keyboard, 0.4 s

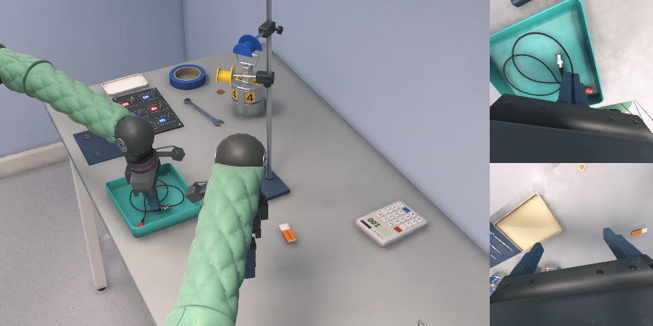R -23 992 1042, 0 100 0, -18 0 98, 110. L -240 1195 1418, 12 99 4, -7 5 -100, 3. Camera 2044, -1 60 80, 100 2 0

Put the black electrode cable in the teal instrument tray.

R> s1 L> a20 f5 e2 z3
